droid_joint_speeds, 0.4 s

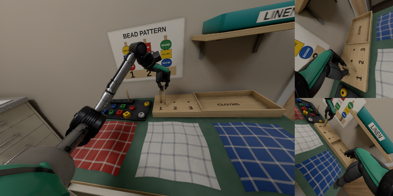R joints 99 55 -42 107 -90 92 -173, 515 -189 265, 9 0 -100, 74 67 7, 96, tips 15 -12 123, 21 106 124, 4 106 125, -13 107 122, -28 104 102. L joints 81 40 -29 89 64 -95 0, 628 240 162, -1 0 -100, -88 47 1, 1, tips 16 -36 124, 16 -58 125, 7 -45 63, -10 -43 56, -22 -41 51. Torso joints 141. Base. Head 32 17. Camera 200 49 381, 71 50 -50, 51 -85 -14

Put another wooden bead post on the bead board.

[0.00, 0.00, 0.00, 0.00, 0.00, 0.00, 0.00, 0.00, 0.000, 0.000, 0.000, 0.000, 0.000, 0.000, 0.000, 0.000, 0.000, 0.000, 0.000, 0.000, 0.000, 0.000, 0.000, 0.23, -0.40, -0.18, -0.42, -0.06, 0.09, -0.25, 1.00, 0.000, 0.000, 0.000, 0.000, 0.000, 0.000, 0.000, 0.000, 0.000, 0.000, 0.000, 0.000, 0.000, 0.000, 0.000, 0.000, 0.000, 0.000, 0.000, 0.00, 0.00]
